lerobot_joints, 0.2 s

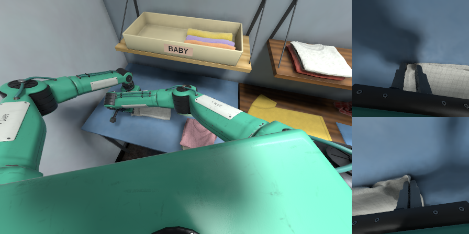R joints 64 -18 -95 51 51 -81 97, 593 203 20, 27 -14 -95, 37 93 -4, 2. L joints 79 24 -109 66 90 -63 -156, 696 174 24, 1 -2 -100, -34 -94 2, 20. Torso joints 673. Base. Camera 122 -10 687, 49 -9 -87, -18 -98 0
{"right_j1.pos": 64.4, "right_j2.pos": -18.2, "right_j3.pos": -95.4, "right_j4.pos": 50.7, "right_j5.pos": 51.0, "right_j6.pos": -80.9, "right_j7.pos": 97.1, "right_grip.pos": 2, "left_j1.pos": 78.8, "left_j2.pos": 23.8, "left_j3.pos": -108.9, "left_j4.pos": 66.1, "left_j5.pos": 90.1, "left_j6.pos": -63.2, "left_j7.pos": -156.0, "left_grip.pos": 18, "t1.pos": 673.1, "forward.pos": 0.0, "left.pos": 0.0, "turn_left.pos": 0.0}

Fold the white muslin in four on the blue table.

{"right_j1.pos": 64.4, "right_j2.pos": -18.2, "right_j3.pos": -95.4, "right_j4.pos": 50.8, "right_j5.pos": 51.0, "right_j6.pos": -80.9, "right_j7.pos": 97.1, "right_grip.pos": 3, "left_j1.pos": 79.5, "left_j2.pos": 24.5, "left_j3.pos": -108.4, "left_j4.pos": 66.4, "left_j5.pos": 90.4, "left_j6.pos": -64.0, "left_j7.pos": -156.6, "left_grip.pos": 18, "t1.pos": 673.1, "forward.pos": 0.1, "left.pos": 0.0, "turn_left.pos": 0.0}
